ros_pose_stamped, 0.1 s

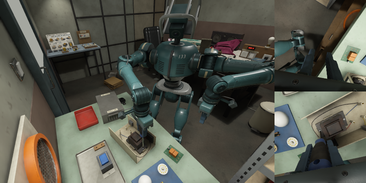R 573 1 168, 0 1 -100, -53 -85 0, 32. L 369 252 172, -1 0 -100, 97 -26 -1, 26. Base. Camera 925 177 662, -73 -40 -56, -46 89 -3
right_pose: {position: {x: 0.5731, y: 0.0015, z: 0.1681}, orientation: {x: -0.961, y: 0.278, z: 0.002, w: 0.002}}
right_gripper: {position: 0.0322}
left_pose: {position: {x: 0.3694, y: 0.2525, z: 0.1718}, orientation: {x: -0.793, y: -0.609, z: 0.003, w: 0.003}}
left_gripper: {position: 0.0257}
base: {forward: 0.0000, left: 0.0000, turn_left: 0.000}

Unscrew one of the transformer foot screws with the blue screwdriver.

right_pose: {position: {x: 0.5717, y: 0.0014, z: 0.1691}, orientation: {x: -0.858, y: 0.513, z: 0.005, w: 0.005}}
right_gripper: {position: 0.0000}
left_pose: {position: {x: 0.3691, y: 0.2525, z: 0.1716}, orientation: {x: -0.793, y: -0.609, z: 0.003, w: 0.003}}
